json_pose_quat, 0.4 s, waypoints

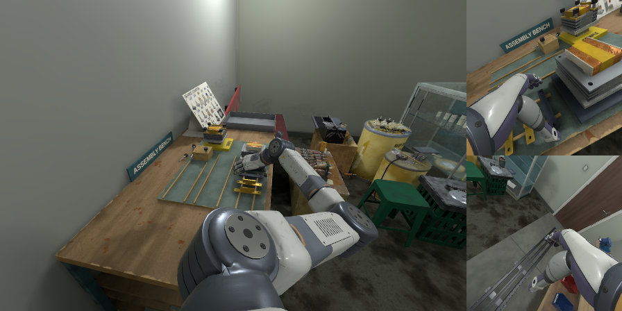R 625 1 272, 0 0 -100, 100 0 0, 96, tips 15 -12 123, 21 106 124, 4 106 125, -13 107 122, -28 104 102. L 225 773 38, 5 29 -96, 92 -39 -7, 96, tips 15 18 120, 21 -112 121, 4 -112 122, -12 -113 118, -28 -110 98. Base. Head 83 31. Camera 61 89 552, 10 85 -52, 99 -12 0
{"right": {"position": [0.625, 0.001, 0.272], "rotation": [0.000, -0.707, -0.707, 0.000], "gripper": 0.096, "thumb": [0.015, -0.012, 0.123], "index": [0.021, 0.106, 0.124], "middle": [0.004, 0.106, 0.125], "ring": [-0.013, 0.107, 0.122], "little": [-0.028, 0.104, 0.102]}, "left": {"position": [0.225, 0.773, 0.038], "rotation": [0.107, -0.828, -0.540, -0.103], "gripper": 0.096, "thumb": [0.015, 0.018, 0.120], "index": [0.021, -0.112, 0.121], "middle": [0.004, -0.112, 0.122], "ring": [-0.012, -0.113, 0.118], "little": [-0.028, -0.110, 0.098]}, "base": [0.000, 0.000, 0.000], "head": [1.450, 0.549]}

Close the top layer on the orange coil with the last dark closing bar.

{"left": {"position": [0.223, 0.775, 0.027], "rotation": [0.107, -0.829, -0.539, -0.103], "index": [0.021, -0.111, 0.121]}}
